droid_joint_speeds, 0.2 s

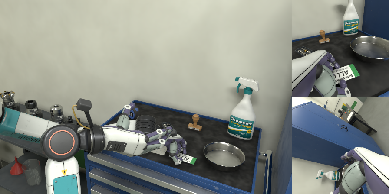R joints 46 22 -22 140 9 -93 142, 522 -99 1263, 74 67 9, 65 -66 -38, 93, tips 15 -10 122, 21 103 119, 4 105 123, -13 105 119, -28 101 98. L joints 55 11 -40 75 7 -78 90, 727 73 967, 36 -37 -86, -70 -71 1, 14, tips 17 -23 105, 17 -72 105, 7 -33 79, -8 -29 72, -17 -31 64. Torso joints 421. Camera 338 -606 1560, 30 87 -40, 95 -32 2

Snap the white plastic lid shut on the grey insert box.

[0.00, -0.01, 0.00, 0.00, 0.00, 0.00, 0.00, 0.00, 0.000, 0.000, 0.000, 0.000, 0.000, 0.000, 0.000, 0.000, 0.000, 0.000, 0.000, 0.000, 0.000, 0.000, 0.000, 0.06, 0.01, 0.04, 0.07, 0.03, -0.12, -0.04, 0.89, 0.000, 0.000, 0.000, 0.000, 0.000, 0.000, 0.000, 0.000, 0.000, 0.001, -0.002, -0.006, 0.000, 0.000, 0.000, 0.000]
